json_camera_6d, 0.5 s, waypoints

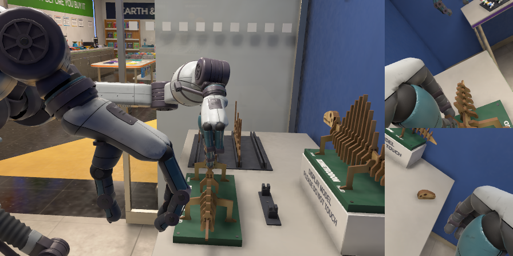R -77 118 455, -1 96 27, 100 3 -6, 50, tips 22 23 153, 30 93 155, 6 94 154. L 47 83 834, -1 98 18, -12 -18 98, 0, tips 21 -46 153, 25 -68 155, 9 -56 78. Base. Camera 489, 1 -96 -28
{"right": {"position": [-0.077, 0.118, 0.455], "rotation": [0.068, -0.267, 0.961, 0.998, 0.032, -0.062], "gripper": 0.050, "thumb": [0.022, 0.023, 0.153], "index": [0.030, 0.093, 0.155], "middle": [0.006, 0.094, 0.154]}, "left": {"position": [0.047, 0.083, 0.834], "rotation": [-0.992, 0.014, -0.122, -0.123, -0.181, 0.976], "gripper": 0.000, "thumb": [0.021, -0.046, 0.153], "index": [0.025, -0.068, 0.155], "middle": [0.009, -0.056, 0.078]}, "base": [0.000, 0.000, 0.000]}

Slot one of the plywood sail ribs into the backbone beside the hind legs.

{"right": {"position": [-0.077, 0.118, 0.455], "rotation": [0.068, -0.266, 0.961, 0.998, 0.032, -0.062], "gripper": 0.050, "thumb": [0.022, 0.023, 0.153], "index": [0.030, 0.094, 0.155], "middle": [0.006, 0.094, 0.154]}, "left": {"position": [0.047, 0.101, 0.840], "rotation": [-0.992, 0.014, -0.122, -0.123, -0.181, 0.976], "gripper": 0.000, "thumb": [0.022, -0.053, 0.151], "index": [0.026, -0.061, 0.153], "middle": [0.009, -0.056, 0.078]}, "base": [0.000, 0.000, 0.000]}
